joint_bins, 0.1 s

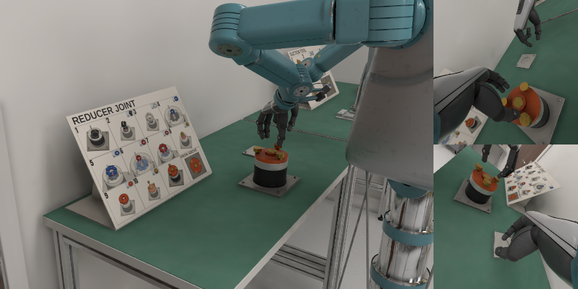R joints 85 22 -134 57 -12 33 91, 528 -146 104, 0 0 -100, 25 97 0, 10, tips 16 29 124, 15 65 126, 7 43 74. L joints 86 25 -121 115 27 -65 104, 409 66 150, 1 0 -100, -98 22 -1, 55, tips 15 -13 125, 24 -82 126, 6 -82 125. Torso joints 469. Base. Camera -364 1022 589, 68 -64 -36, -68 -73 3

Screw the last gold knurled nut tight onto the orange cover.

128 128 128 128 128 128 128 28 128 128 128 128 128 128 128 128 128 130 144 123 138 120 131 127 159 128 128 128 128 128 128 128 128 128 128 128 128 128
